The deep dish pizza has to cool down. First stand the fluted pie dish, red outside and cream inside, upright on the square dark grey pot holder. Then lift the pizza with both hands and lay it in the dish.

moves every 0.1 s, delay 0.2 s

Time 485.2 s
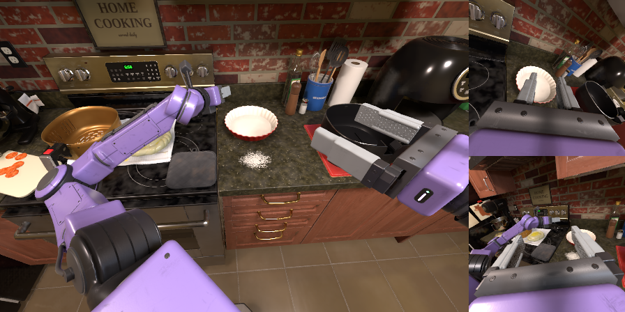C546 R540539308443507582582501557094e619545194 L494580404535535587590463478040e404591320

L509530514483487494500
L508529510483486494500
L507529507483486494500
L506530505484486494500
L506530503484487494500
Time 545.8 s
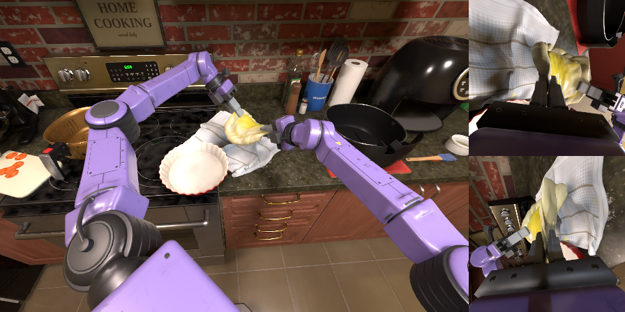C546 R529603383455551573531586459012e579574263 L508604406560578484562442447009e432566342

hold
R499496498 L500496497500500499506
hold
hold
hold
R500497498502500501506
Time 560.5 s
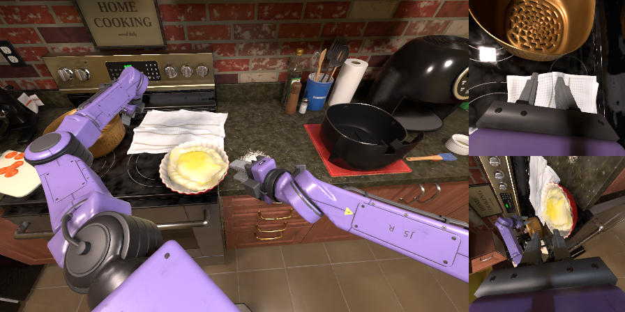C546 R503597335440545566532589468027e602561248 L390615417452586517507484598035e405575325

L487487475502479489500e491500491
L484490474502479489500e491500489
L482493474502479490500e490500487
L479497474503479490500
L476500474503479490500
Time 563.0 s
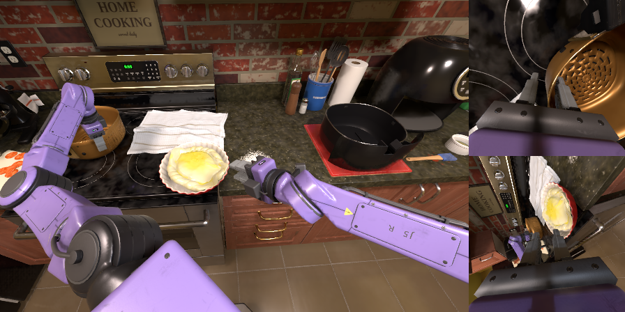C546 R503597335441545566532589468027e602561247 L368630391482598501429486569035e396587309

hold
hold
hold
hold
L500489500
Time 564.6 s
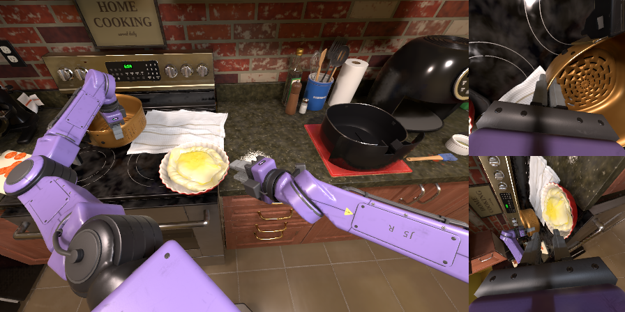C546 R503598335441546566532589468027e602561247 L391622398483599501433488573007e399582315

L549497515501505502500
L548497515502505502500
L544498514502504502500
L538501512502503502500
L525506508501502502500
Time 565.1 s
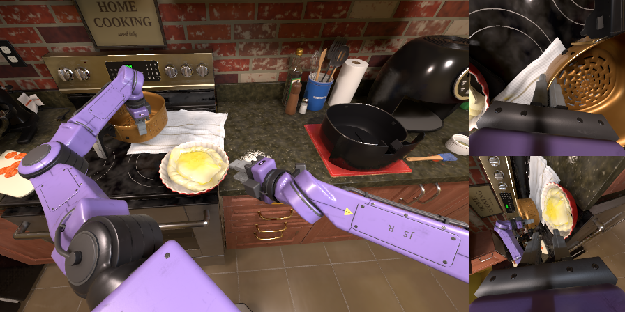C546 R503598335441546566532589468027e602561247 L412622405483599502438488578007e405578323

L512511504
L503515501
L500515500
L499510499
hold
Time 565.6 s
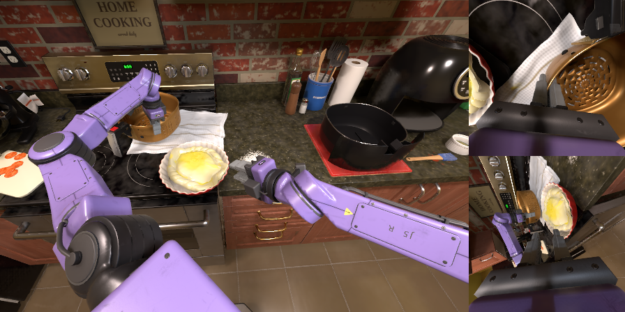C546 R503598335441546566532589468027e602561247 L421627408483599502440488579007e407576326

hold
hold
hold
L494501498
L487502495
L476503492501498501500
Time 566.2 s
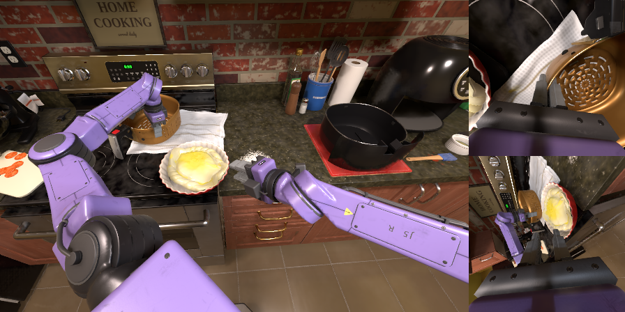C546 R503598335441545566532589468027e602561247 L421629408483598503440487579007e406577326

L468502489500497501500
L462502488500495501500
L461502487499495501500
L461502487500495501500
L461502487500496501500
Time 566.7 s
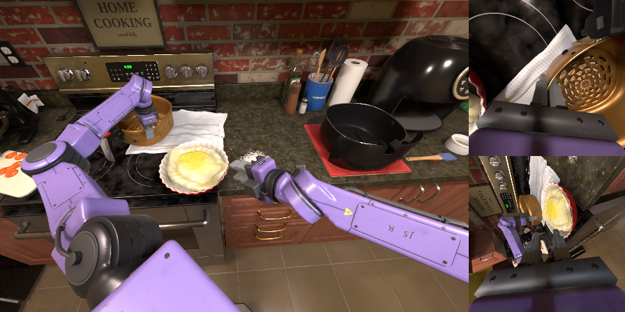C546 R503597335440545566532589468027e602561248 L409629405482598504438486577007e402581320

L460503487500496501500
L460503487499496501500e492503487
L460503487499495500500e493502489
L460503487499495500500e493501487
L460503487500495500500
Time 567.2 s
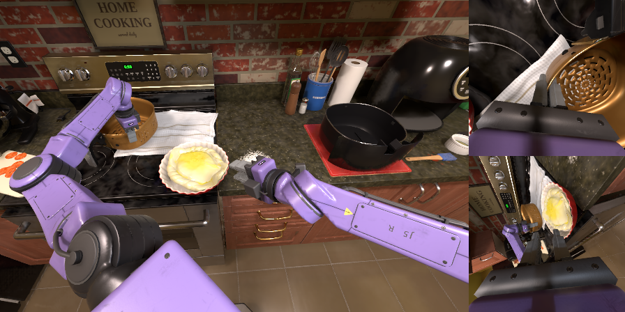C546 R503597335440545566532589468027e602561248 L391629399482598502433486573007e398584315

L460503487500495501500
L461503488
L464503489499496501500
L468503490
L473503491
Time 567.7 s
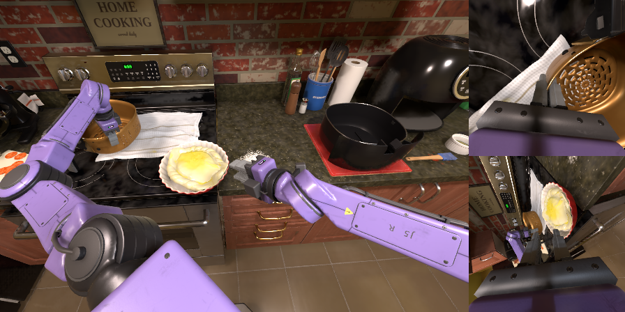C546 R503597335440545566532589468027e602561248 L375629394482598501430486570007e396584311

L482503493
hold
hold
L498503499500500500500
hold
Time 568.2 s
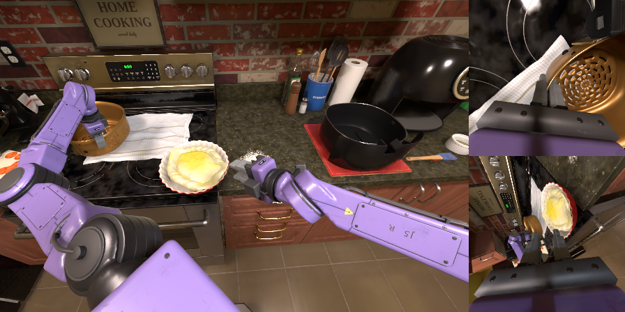C546 R503597335440545566532589468027e602561248 L369629392482598501429486569007e395584310

hold
L498493500
L501485500
L511482502500500501500
L526484505501502502500
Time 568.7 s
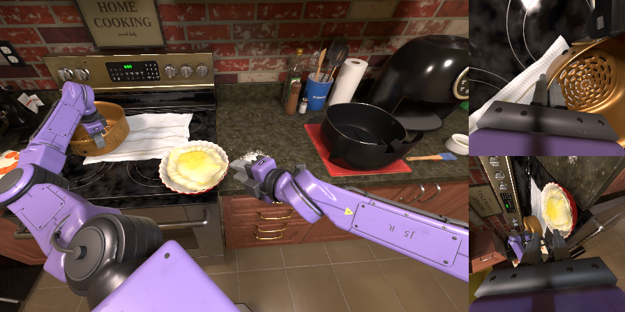C546 R503597335441546566532589468027e602561247 L369627391483599500428488569007e396584309

L539489506501504502500
L545494507501505502500
L545498508501505502500
L541501508501504502500
L529506505
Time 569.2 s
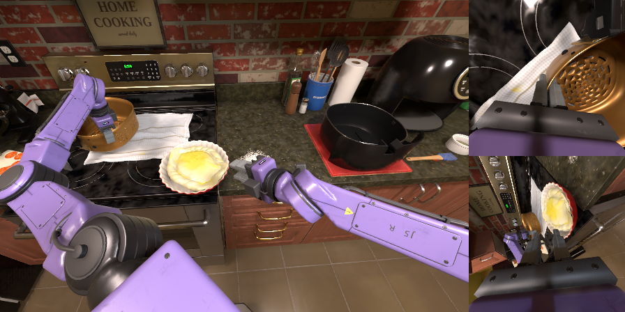C546 R503597335441546566532589468027e602561247 L385624394483598501432487572007e396583310

L515511502501501501500
L505514500
L500512499
L495506499
L489504497
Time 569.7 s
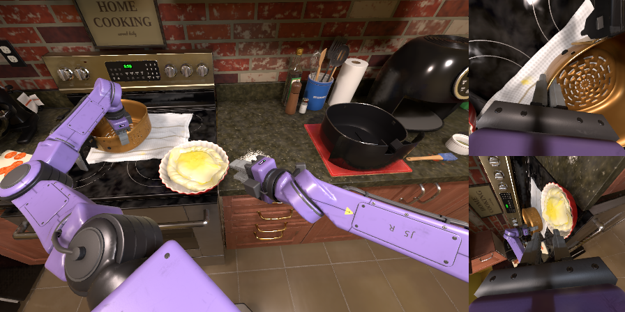C546 R503597335441546566532589468027e602561247 L391629396483599502433487573007e397584311

L480504496500498501500
L473504495
L469504494499496501500
L468503494499497501500
L468504494499496501500
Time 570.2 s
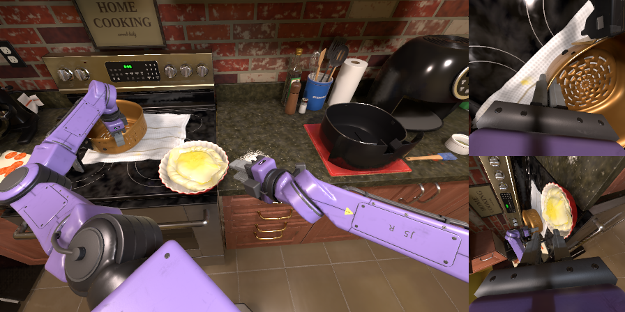C546 R503597335440545566532589468027e601561248 L383629394483598502432487572007e395585310

L468504494500497501500
L468504494500496501500
L469504494
L478504496
R499500501 L487504497
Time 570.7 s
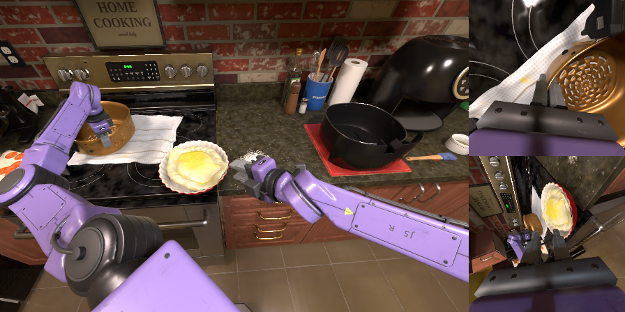C546 R503597335440545566532589468027e601561248 L370629392483599501429487569007e395585310

hold
hold
hold
L497505499499499501527
L497504499
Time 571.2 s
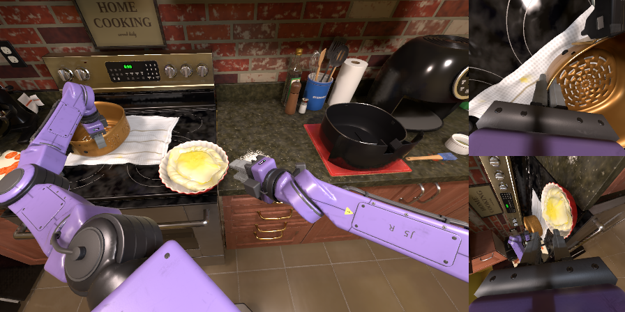C546 R503597335440545566532589468027e601561248 L369629392483598501429486569007e395585309

L498502500
L501495500
L504479499
L508463499
L511451499
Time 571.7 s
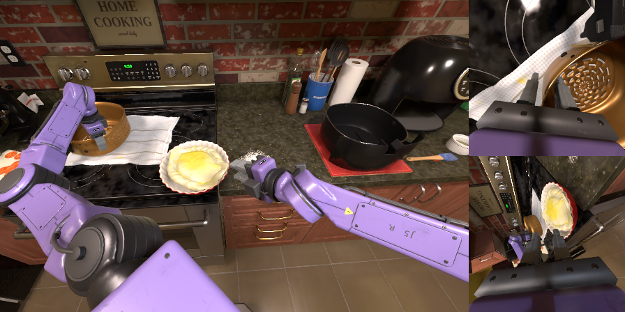C546 R503597335441545566532589468027e602561247 L369626391482598501429486569034e395584309

L515449498501501501500
L526454496502504502500
L538460492504508504500
L549465489505511505500
L554467487506512505500
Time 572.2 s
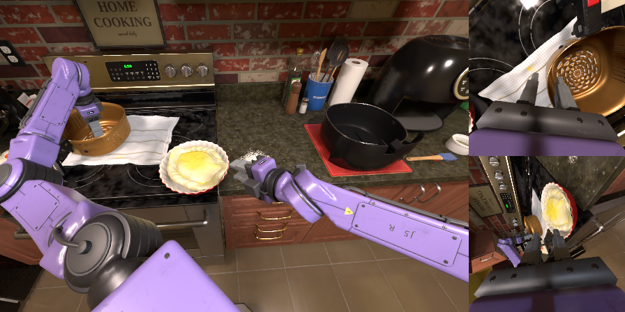C546 R503597335440545566532589468027e602561247 L377608390480598504432483571034e394579308

L557469488506513505500
L558470488506513505500
L558470488506513505500e498490497
L555471488506512504500
L538480491504509503500
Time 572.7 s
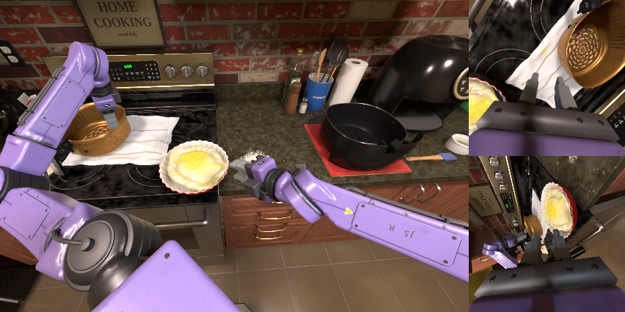C546 R503597335440545566532589468027e602561247 L402594385474595518448470580034e392578303

L520490495
hold
hold
hold
hold
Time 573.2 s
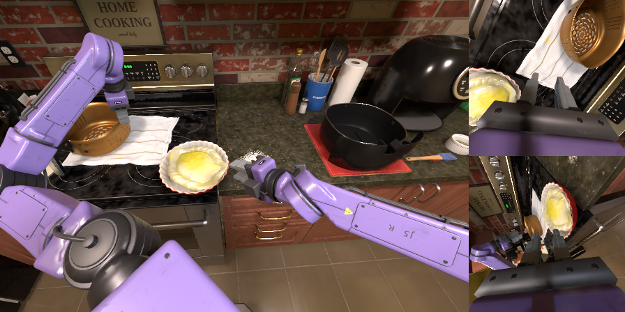C546 R503597335441546566532589468027e602561247 L411589383473593524456466583034e392576303

hold
hold
hold
hold
hold
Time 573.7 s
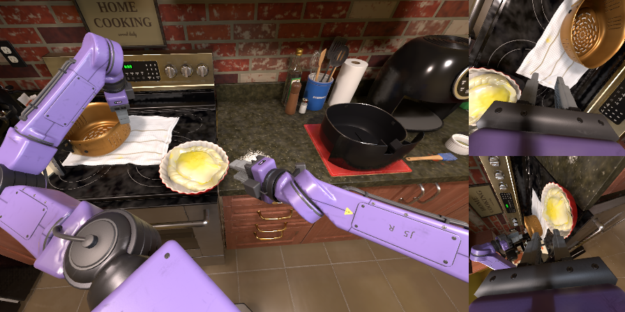C546 R503597335441545566532589468027e602561247 L411589383473593524456466583034e392576304

hold
hold
hold
hold
hold
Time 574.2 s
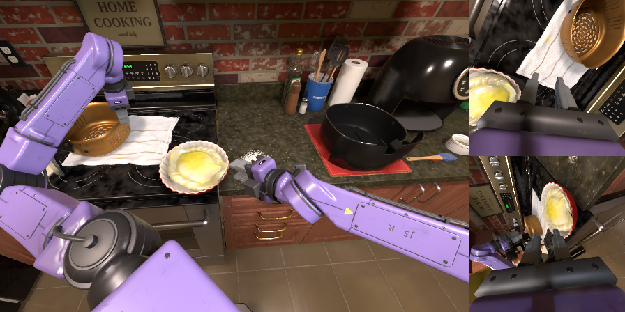C546 R503597335441545566532589468027e602561247 L411589383473593524456466583034e392576304

done
